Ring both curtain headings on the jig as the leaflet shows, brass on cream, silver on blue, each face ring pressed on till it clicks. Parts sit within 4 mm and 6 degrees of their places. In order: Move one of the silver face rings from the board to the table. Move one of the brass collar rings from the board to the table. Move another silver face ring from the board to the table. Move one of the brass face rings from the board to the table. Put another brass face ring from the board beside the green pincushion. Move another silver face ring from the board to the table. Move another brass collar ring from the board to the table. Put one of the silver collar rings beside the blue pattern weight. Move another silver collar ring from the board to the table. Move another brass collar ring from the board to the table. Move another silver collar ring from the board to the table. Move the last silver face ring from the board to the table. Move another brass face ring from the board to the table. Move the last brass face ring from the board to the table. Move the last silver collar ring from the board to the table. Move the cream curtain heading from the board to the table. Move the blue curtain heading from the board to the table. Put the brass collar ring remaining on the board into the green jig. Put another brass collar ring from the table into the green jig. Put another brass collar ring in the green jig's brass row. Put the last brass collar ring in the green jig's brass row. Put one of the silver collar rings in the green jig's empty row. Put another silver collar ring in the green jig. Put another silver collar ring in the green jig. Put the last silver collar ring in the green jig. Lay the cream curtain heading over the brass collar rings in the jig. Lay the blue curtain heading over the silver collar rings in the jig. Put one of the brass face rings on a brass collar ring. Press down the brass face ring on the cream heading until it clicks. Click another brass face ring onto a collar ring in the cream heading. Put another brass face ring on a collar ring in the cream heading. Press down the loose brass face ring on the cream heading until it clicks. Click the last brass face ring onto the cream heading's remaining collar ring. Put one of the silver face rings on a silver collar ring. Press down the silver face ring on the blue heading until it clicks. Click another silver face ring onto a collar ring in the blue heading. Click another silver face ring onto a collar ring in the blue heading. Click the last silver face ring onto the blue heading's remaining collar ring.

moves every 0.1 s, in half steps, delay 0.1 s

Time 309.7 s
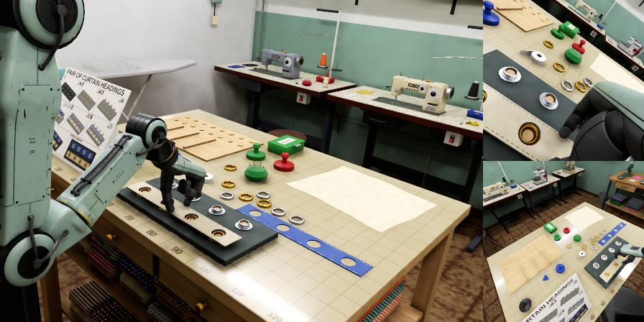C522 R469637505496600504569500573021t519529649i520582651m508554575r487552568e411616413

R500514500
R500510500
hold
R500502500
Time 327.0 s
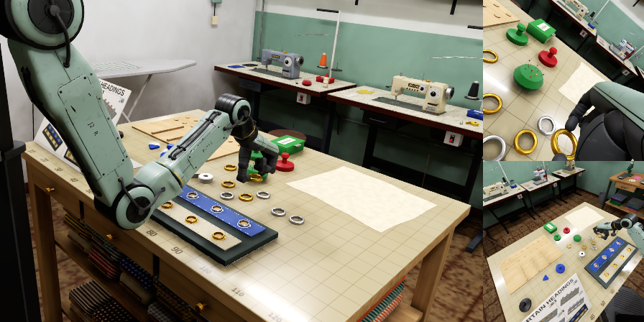C522 R510630536501600500568499574022t522528629i522585630m508553578r486551569e444612454

R390498492499482502500
R390500492499484502500
R390502492500484503500
R390502492500482503500
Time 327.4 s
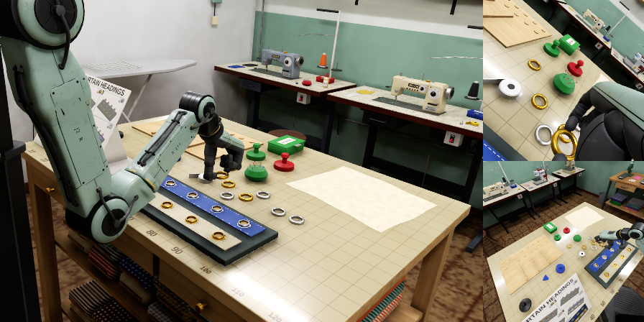C522 R489630534502600501559499581022t522528629i522585630m508553578r486551569e432616445

R390500492499482502500
R390500492499482502500
R390502492500482503500
R387506492499482504500
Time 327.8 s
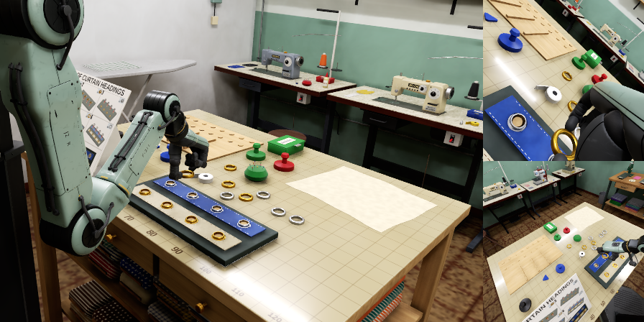C522 R464630533502600501548499588022t522528629i522585630m508553578r486551569e424618436

R391508493499484502500
R409510493499486502500
R428512494500488503500
R458508497500492503500
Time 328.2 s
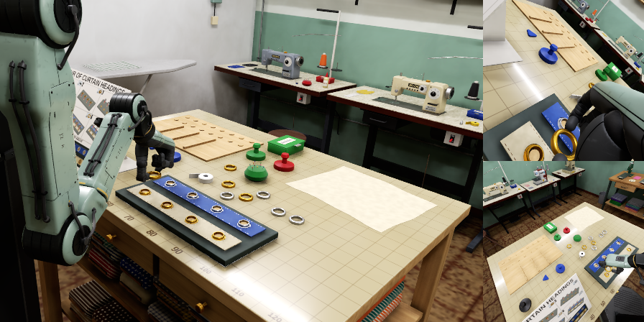C522 R444632531502600500538499592022t522528629i522585630m508553578r486551569e421618428

hold
Rt500503499
Rt500502500i500497500m500500501r500500501
R500502500t500503499m500500502r500499502
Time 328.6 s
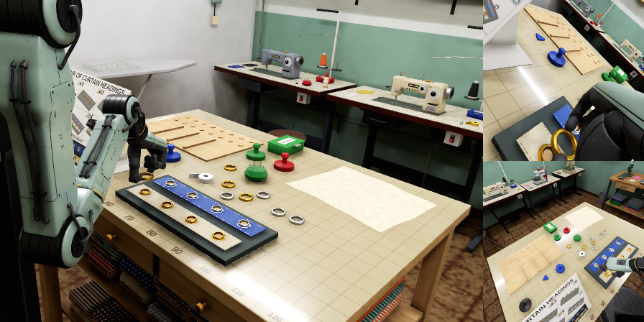C522 R442632531501600500537500593022t522528629i522585630m508553579r486551569e421618428

R498522499t501505498i501494498
R497542498t501507498i501492497m500500499r500500499
R498544499t501508498m500500497r500501498
R501538498
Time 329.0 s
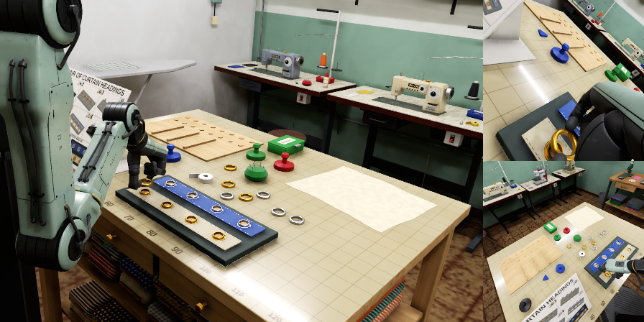C522 R442641531501600500537500593022t522528629i522584630m508553578r486551569e420618424

R501528498m500501498r500501498
R500520500
R500516500m500501499
R500516500t500509497m500500499
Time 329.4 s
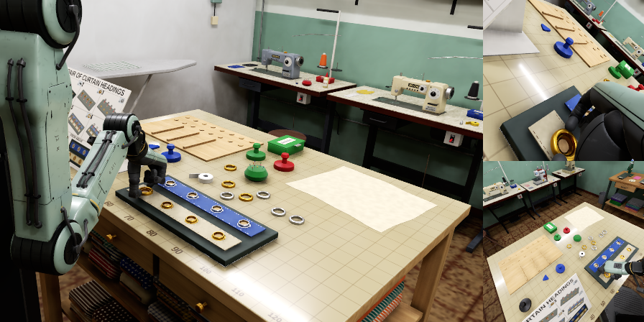C522 R442644531501600500537499593023t522527629i523584630m508554577r486551568e420618422

R500520500t500511497i501491497
R500522500t501512497i502489497
R500512500t501513497i502488497
R500502500t501514496i502486496
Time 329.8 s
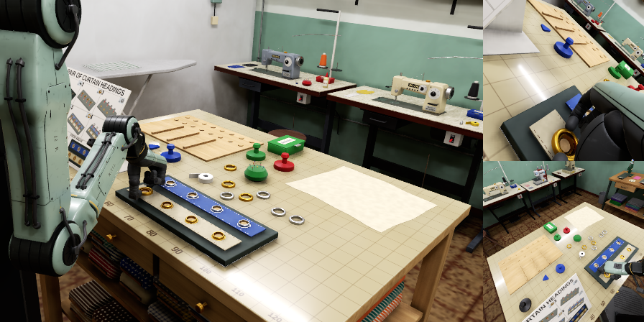C522 R442644531501600501537499593022t522528628i523584629m508554576r486551568e420618421

R500500500t501516496i502485495
hold
hold
R500500500
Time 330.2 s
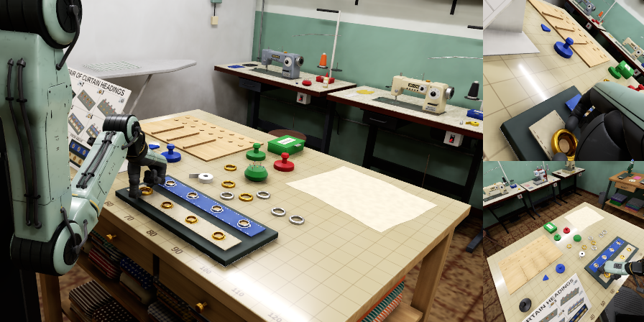C522 R442644531501600501537499593021t522529628i523584630m508554576r486551568e420618422

hold
hold
hold
Rt501510497i502490497
R500502500t500502500i500498500
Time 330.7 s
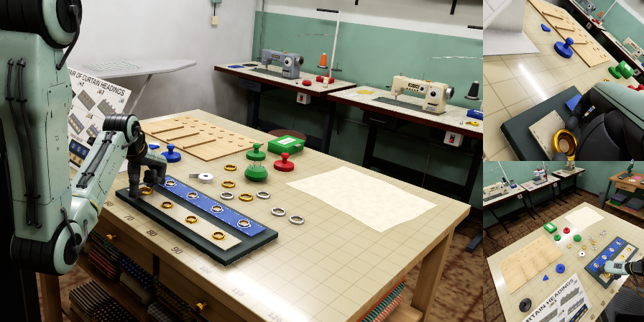C522 R442644531501600500537499593021t522529629i523584630m508554576r486551568e420618422

Rt500499500i500501500
R500504500
Rt500499500i500501500
Rt500498500i500501500
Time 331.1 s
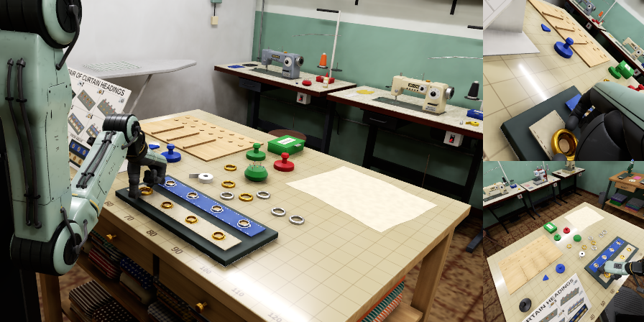C522 R442644531501600500537499593023t522527629i523585630m508554576r486551568e420618422

Rt500498500i500502500
Rt500498500
R500498500
R500494500i499502501
R500492500m500499503r500499502
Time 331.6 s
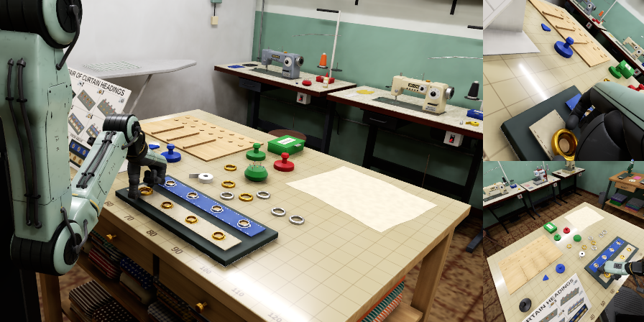C522 R442644531501600500537500593027t522525629i522587630m508554576r486551568e420618422

R500494500i499500500m500499507r500499506
Ri500499500m500500507r500497508
Rm500500507r500498508
Rm500500506r500499506
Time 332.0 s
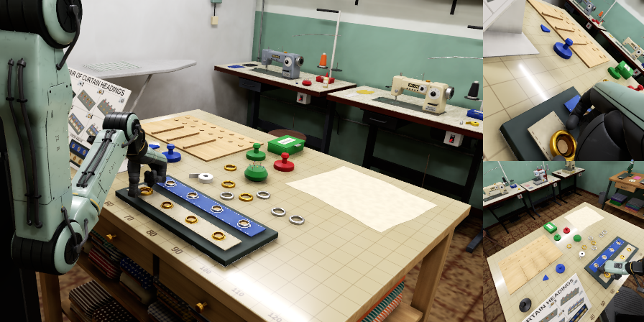C522 R442643531501600500537500593026t522525629i522587630m508553584r486548576e420618422

Rt500503500i500498500m500499506r500500504
Rt500505500i501495500
Rt500505500
Rt500499500i501495500
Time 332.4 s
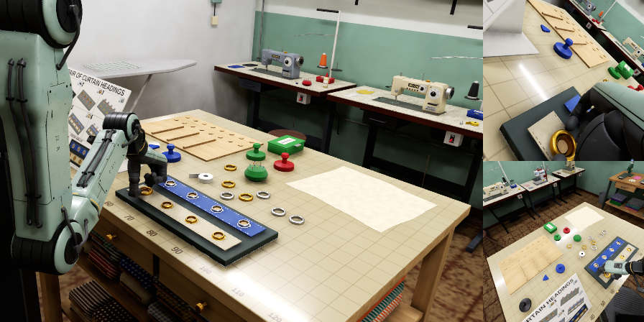C522 R442643531501600500537500593022t522527629i523584631m508552589r486548580e420618422

Rt500503499i500496499m500500499r500500499
Rt500510497i501490496m500500497r500500497
Rt501517495i502486494m500500496r500500496
Rt502517494i503485493m500500496
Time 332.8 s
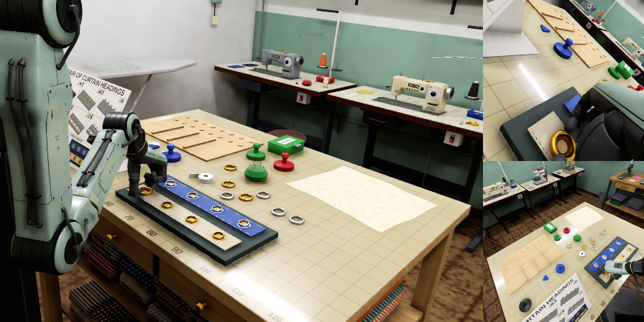C522 R442643531501600500537500593022t522527629i523583631m508552587r486549577e420618422

Rt502518494i503483493m500500496r500500497
Ri503484493m500500496r500500497
Rt501513496i502488496m500500496r500500497
Ri502489496m500500496r500501497
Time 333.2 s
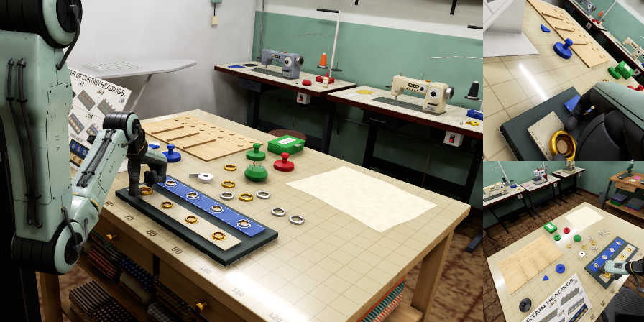C522 R442643531501600500537500593022t522527630i523583631m508552582r486549573e420618422

Rt501514495i502487495m500500496r500501497
Rt501511496i501489496m500500497r500501497
R500504500m500501497r500501497
R500508500
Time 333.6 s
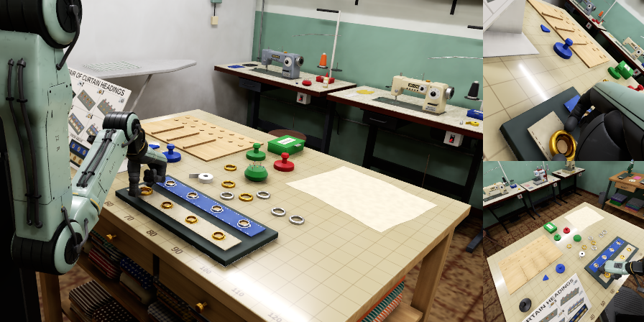C522 R442643531501600500537500593022t522527629i523583631m508553577r486550569e420618422

R501514498t501513496i502488495m500501498r500501498
R501522498t501515495i502486494r500501499
Rt501516495i503484494r500501499
R500510500t501518494i503483493
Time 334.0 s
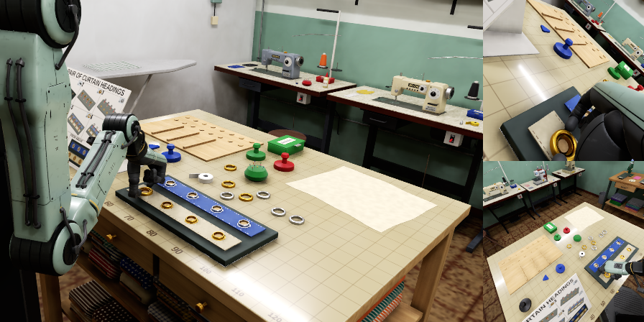C522 R442644530501600501537499593023t523527629i523584630m508554575r486551568e420618422

R500502500i503483494
hold
hold
R500502500t501511497i502489497
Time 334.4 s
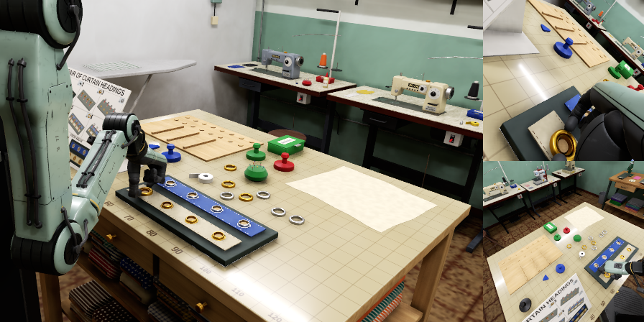C522 R442643530501600500537500593022t523527629i523584630m508554575r486551567e420618422

R500500500t500502499i500498499
Rt500499500i500501500
R500500500
R500498500t500498500i500502500
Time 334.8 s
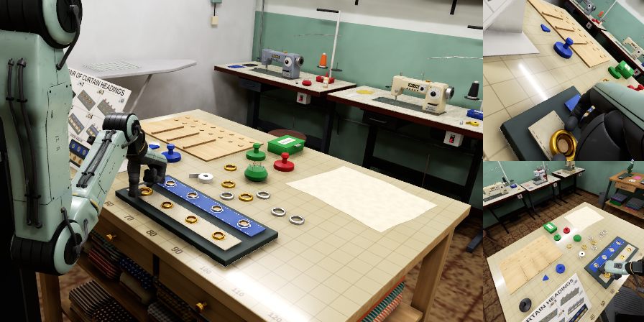C522 R442643530501600500537500593023t523527629i523584630m508554575r486551567e420618422

R502492501t500498500
R505464504t500496500i499505500m500499503r500499502
R513440507m500499507r500499506
R535438523499500502500m500501508r500499506
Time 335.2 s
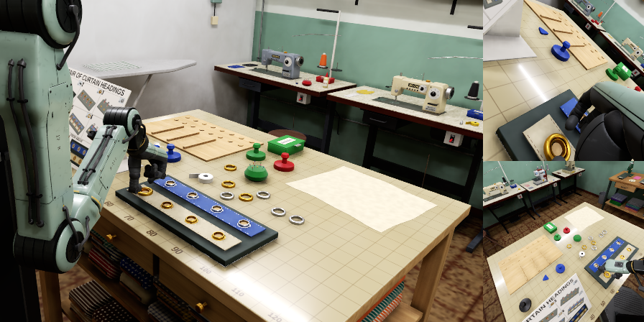C522 R443636531501600500537499593029t522523629i522589630m508553579r486551570e421618426

R561452539m500500507r500499507
R576474548m500500507r500499506
R582492550500502500500r500498505
R584500551t499500499m500500504r500499503
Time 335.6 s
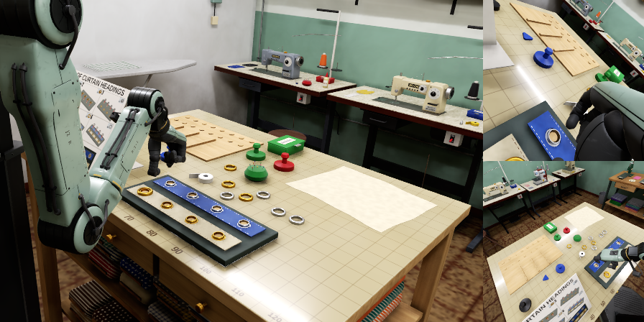C522 R459630541499600500537501593030t523522629i522589630m508553588r486549578e427617442

R584500551
R583498553r500500501
R583500553
R584506551
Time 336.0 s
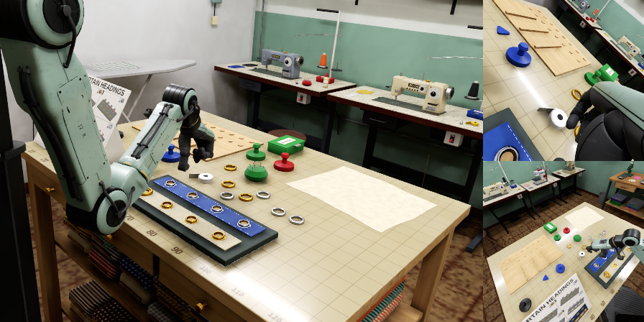C522 R480630554499600499538501593030t522522628i522589630m508553590r486548580e436613456

R580514550501502498500
R576526548
R571538545
R557542537
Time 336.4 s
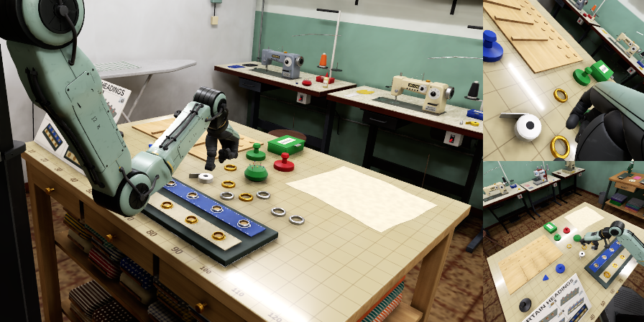C522 R495635563499600499538502592030t522522628i522590630m508553590r486548580e445608466

R543536526
R522522514
hold
hold
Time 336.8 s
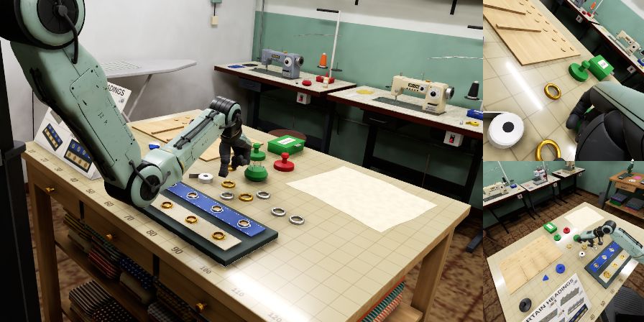C522 R501640567499600499538501592030t522522628i522590630m508553590r486548580e448606469

hold
hold
hold
R498526499
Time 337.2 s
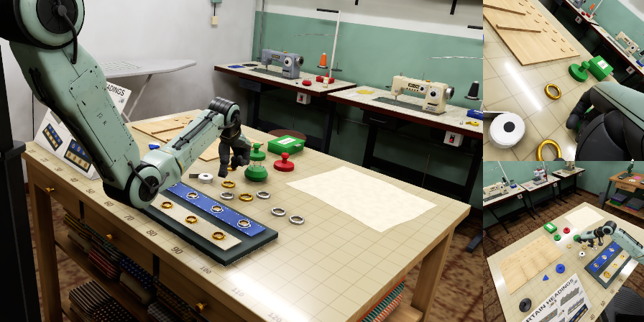C522 R501641567500600500538500592030t522522628i522590630m508553590r486548580e448606468

R498550499
R498554499
R500540500503502500500
R498522499
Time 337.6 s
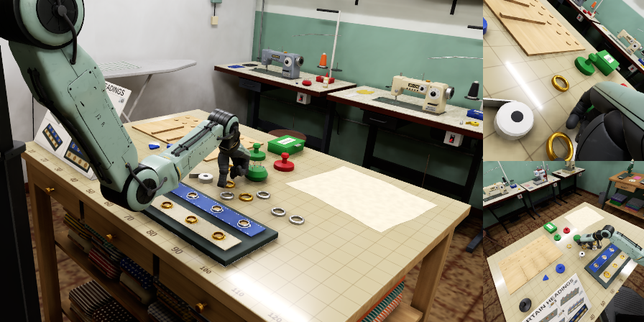C522 R501651567500600500539500592030t522522628i522590630m508553590r486548580e447607466

R498506499
hold
hold
Rt500502500i500499500
R500502500t500505500i500495500
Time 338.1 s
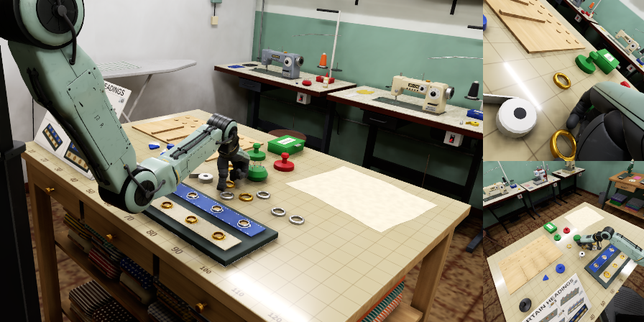C522 R501651567500600501539499592030t522523628i522589630m508553590r486548580e446608466

hold
Rt501504500
Rt500503501i500496501
Rt500499500i500499500
Rt500501499i500497499m500500497r500500497
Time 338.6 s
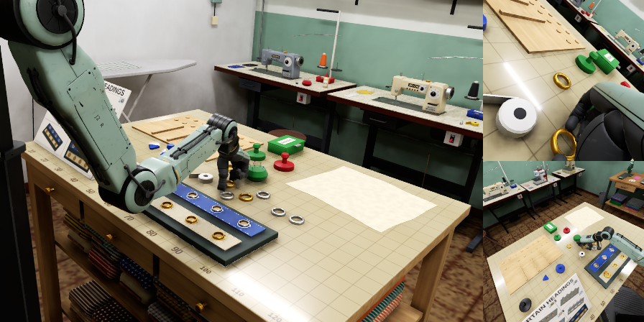C522 R501651567500600501539499592023t522527629i522585630m508553590r486548580e446608466

Rt500502499m500499496r500500496
R500502500t501504499i501497499
Ri500497500m500500496r500500497
Rm500500496r500500497
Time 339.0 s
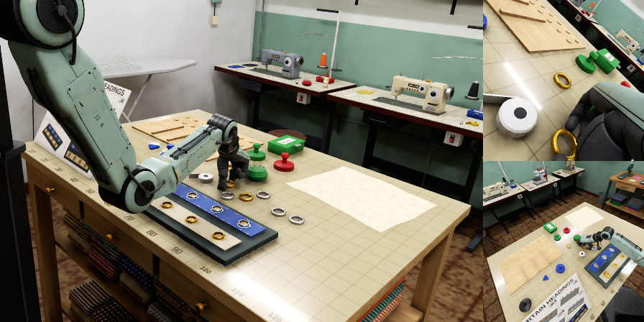C522 R501651567500600501539499592022t522527628i523585630m508552584r486548575e446608466

Rm500500496r500500497
Rm500500496r500501497
R500496500t500503499m500500496r500501497
R500468500
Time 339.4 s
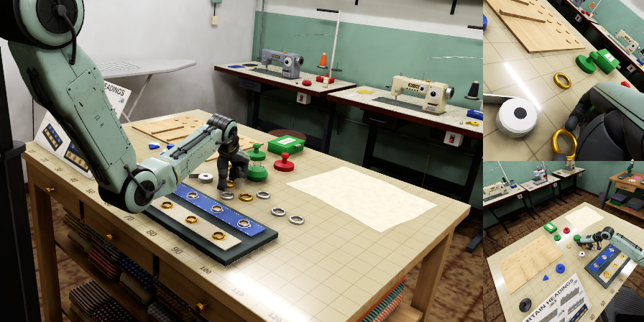C522 R500650567500600501539499592022t523528628i522585630m508552579r486549571e446608466

R498432499i501495499m500501498r500501498
R493412490
R483412475
R465436453
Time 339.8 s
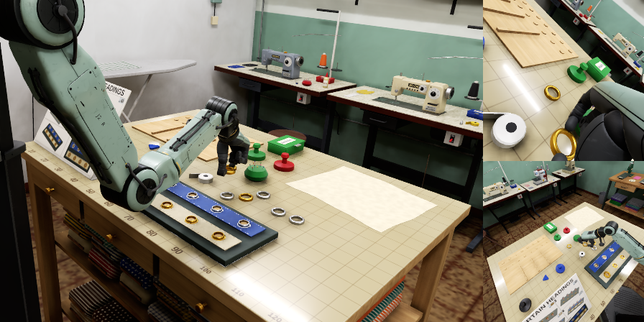C522 R499634564500600501539499592022t523528629i523584630m508553578r486550570e447607466

R448466432497502500500
R440488422497504500500
R438498418
R437502417499502502500
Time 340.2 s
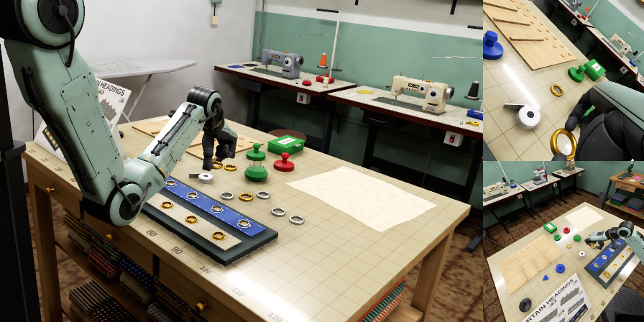C522 R486629548501600501541498591022t523528629i523584631m508553578r486550570e437614454

R437502417499504502500
R438502418
R438504418496502502500
R437508417496502502500
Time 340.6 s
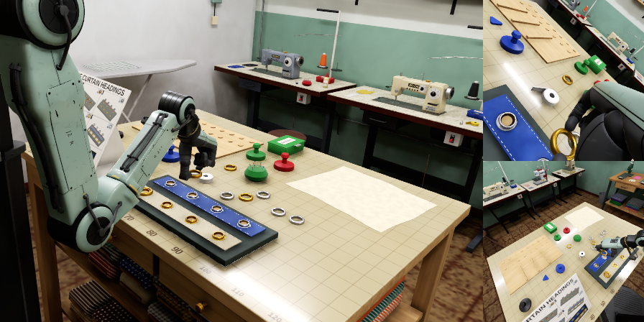C522 R473630530501600501543499590022t523528629i523584631m508553578r486550570e426618437

R439510421499502502500
R448510432499502502500
R460510446499502502500
R478508472
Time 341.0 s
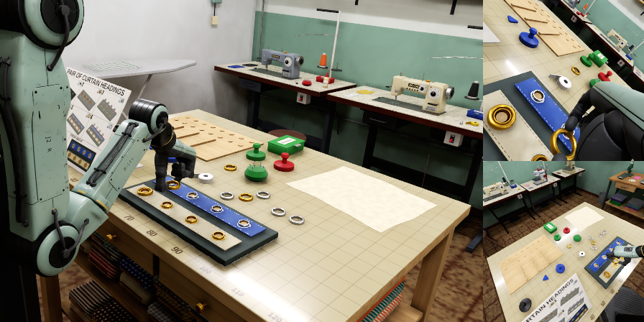C522 R461632515500600501545499589022t523528629i523584631m508553578r486550570e416617419

R493504493
hold
hold
R502522497t500505499i501494498m500500501
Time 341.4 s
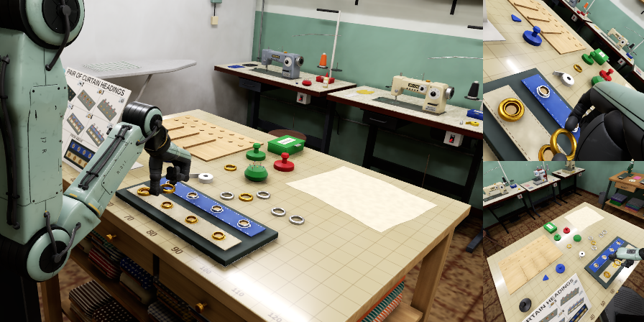C522 R460633514500600501545499589022t523528629i523584630m508553578r486550570e416617418

R502544494t500510497i502489496r500500501
R501546496t500516495i502484493r500501500
R500538500m500500499r500501499
R500528500t501517494i503483493m500500498r500501498
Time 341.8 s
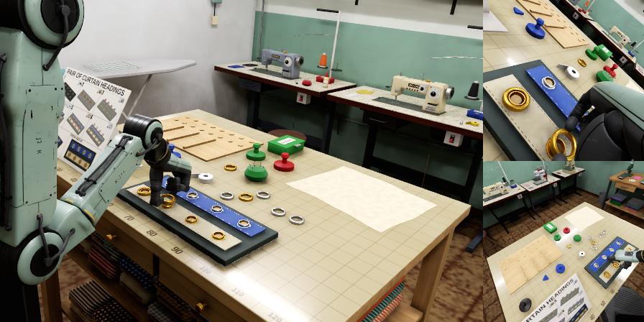C522 R460642513500600500545500589022t521528629i522584630m508553578r486551569e413617414

R500520500
R500516500m500501498
R500516500
R500520500
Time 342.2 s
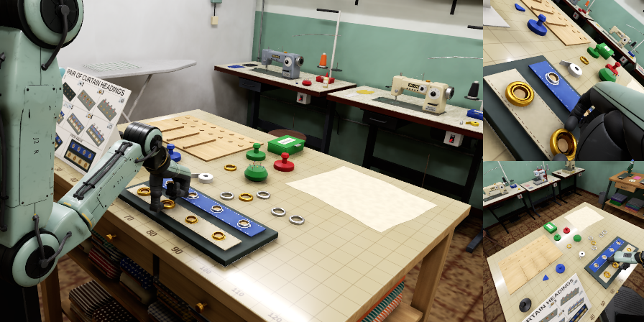C522 R460644513500600501545499589023t522528629i523584630m508554576r486551568e413616412

R500524500
R502514501
R502504501
R502502501
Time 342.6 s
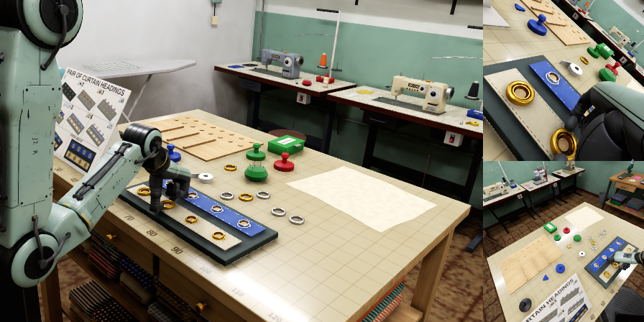C522 R460644513500600501545499589023t522528629i523584630m508554576r486551568e413616412

hold
hold
Rt501509497i501491497
R502502501t500499500i500499500
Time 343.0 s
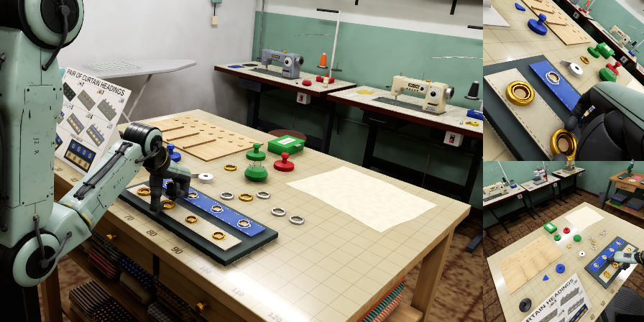C522 R460644513500600501545499589023t522528629i523584630m508554576r486551568e413616413

R502500501i500501500
Rt500499500
R501498498t500499500i500502500
R501492498t500498500i500502500
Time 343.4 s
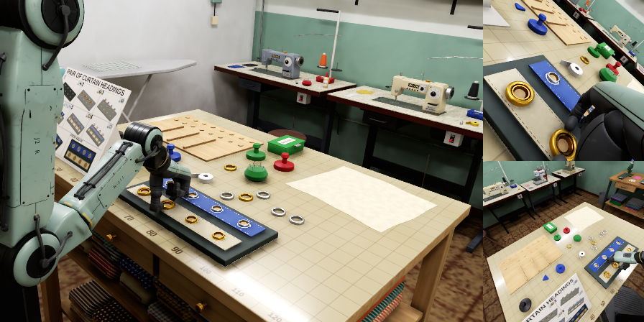C522 R460644513500600501545499589025t522526629i523585630m508554576r486551568e413616413

R505462504t499496501i499504500m500500501r500500501
R515434511t500497500i499504500m500499506r500498505
R540436527497500500500m500499507r500497508
R567454541m500500507r500498508
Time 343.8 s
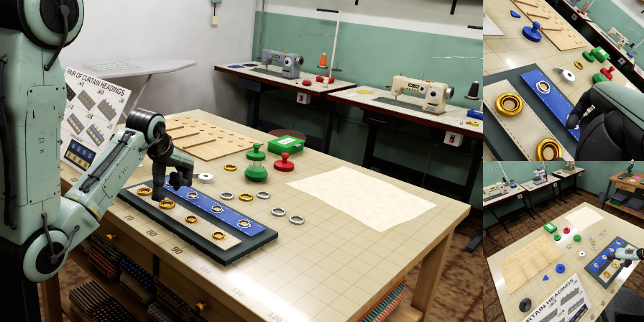C522 R465633516500600500545500589030t522523629i522589630m508553581r486549573e417618422

R584476551m500500507r500499506
R592492554500502500500m500499506
R592498554r500500502
R590498553m500499502
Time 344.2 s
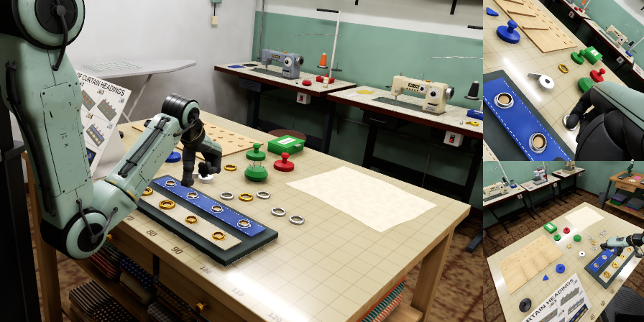C522 R484630527499600499545501589030t522523629i522590630m508552588r486548579e431617440

R592502554501502498500
R592510554
R586526552
R579538548
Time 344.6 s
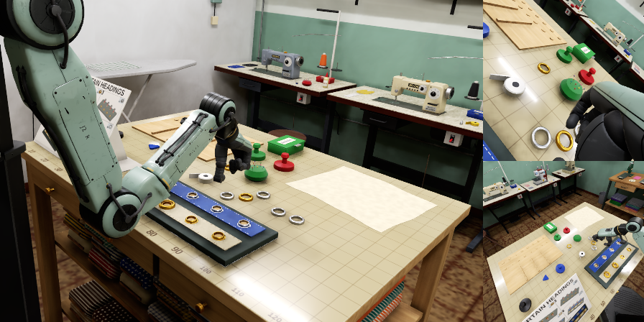C522 R507634541499600499546501589029t522523629i522590630m508552589r486548579e444612453

R565542540
R549540528
R524524515502502497500
R505508504
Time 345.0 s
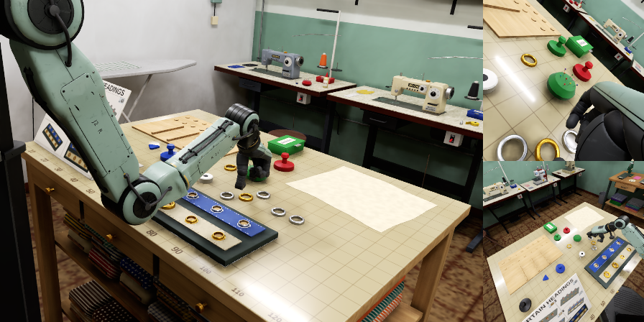C522 R516640546499600499546501589029t522523629i522590630m508552589r486548579e450609458

hold
hold
hold
hold
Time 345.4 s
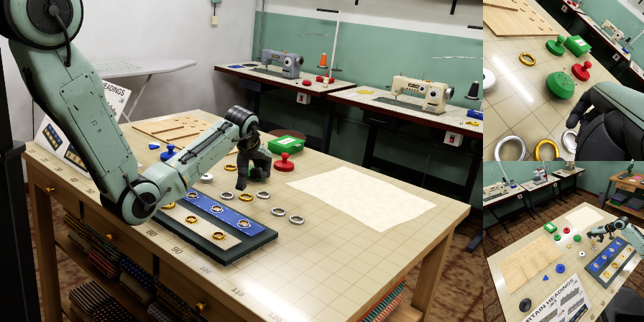C522 R516640546500600500547500588029t522523629i522590630m508552589r486548579e449610458

R494528501
R492552501
R493552500
R498538499
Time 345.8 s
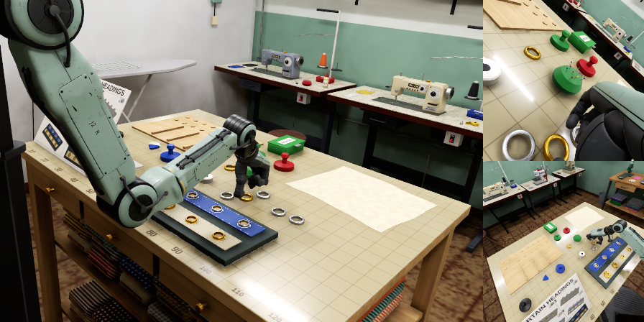C522 R514649546500600500547500588029t522523629i522590630m508552589r486548579e447611456

R500522500
R498508499
hold
hold
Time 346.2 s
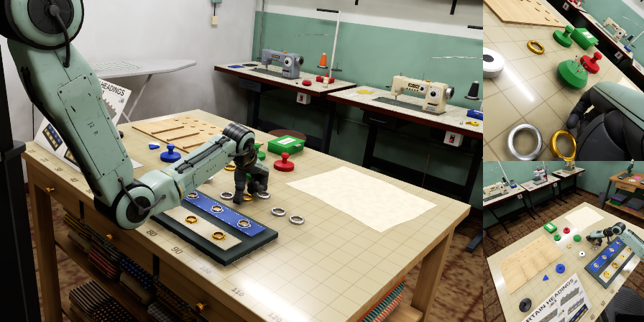C522 R514651546500600500547500588029t522523629i522590630m508552589r486548579e447611455

R500502500t500501500i500498501
Rt500505500i500495501
R500504500
Ri500495500
Rt500503500i500495500
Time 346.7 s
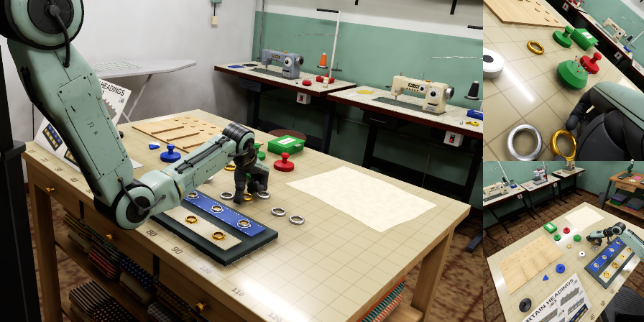C522 R514651546500600501547499588023t522527629i522586630m508552589r486548579e447611455

Rt500499500i500499500
Rt500501499i500498499m500500498r500500499
Rt500502499m500500496r500500496
Rt501504499i501497500
